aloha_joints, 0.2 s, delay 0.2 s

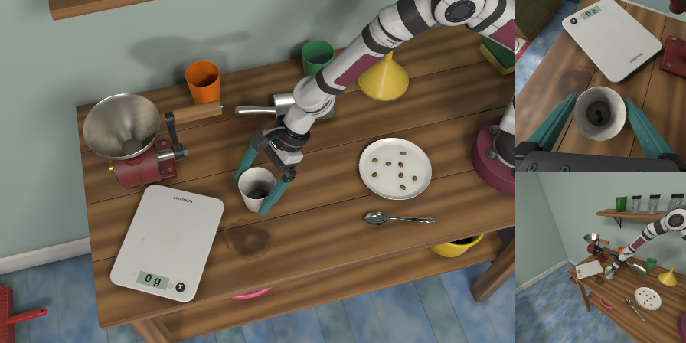R joints 56 47 98 -99 -19 -95, 357 -415 57, 50 -25 -83, -46 -89 0, 80. Camera 779 -99 1040, -41 -29 -87, -52 86 -4
[0.983, 0.825, 1.712, -1.735, -0.333, -1.660, 1.00]

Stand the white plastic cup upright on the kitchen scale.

[0.983, 0.824, 1.712, -1.741, -0.334, -1.654, 0.93]
